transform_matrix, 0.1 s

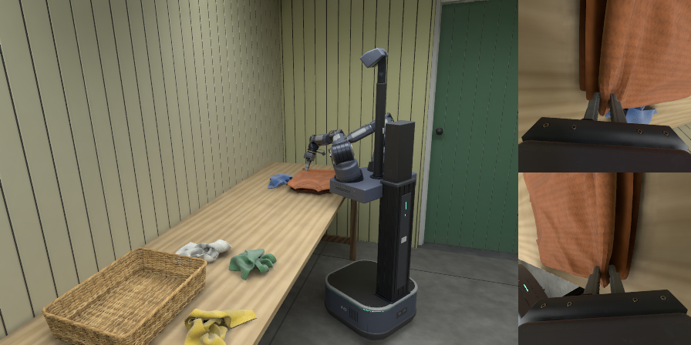R 424 -133 868, -18 53 -83, 52 -66 -54, 16. L 608 -14 869, 0 40 -92, -56 76 33, 18. Base. Camera -1361 1711 1612, 80 -53 -28, -57 -82 -5
right matrix: 0.836 0.518 -0.183 0.424 0.527 -0.662 0.533 -0.133 0.155 -0.542 -0.826 0.868; gripper: 0.016
left matrix: -0.830 -0.558 -0.002 0.608 -0.513 0.761 0.398 -0.014 -0.221 0.331 -0.917 0.869; gripper: 0.018
base: 0.000 0.000 0.000

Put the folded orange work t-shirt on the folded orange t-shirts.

right matrix: 0.839 0.516 -0.173 0.425 0.522 -0.676 0.521 -0.136 0.152 -0.527 -0.836 0.870; gripper: 0.019
left matrix: -0.827 -0.563 0.011 0.611 -0.518 0.768 0.378 -0.016 -0.221 0.307 -0.926 0.870
